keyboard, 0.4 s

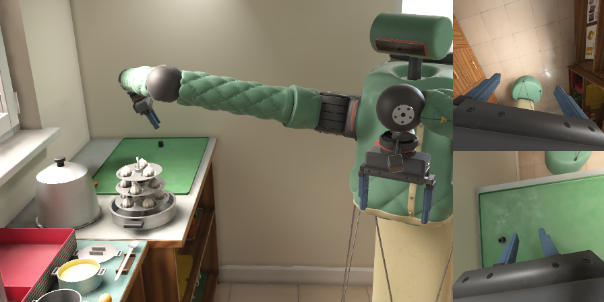R -316 675 2082, 41 91 8, 5 7 -100, 41. L 306 507 948, 0 100 0, -84 0 54, 110. Base. Camera 830, -2 36 93, 100 5 0

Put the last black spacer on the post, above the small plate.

R> a6 f45 w79 k2 q11 l4
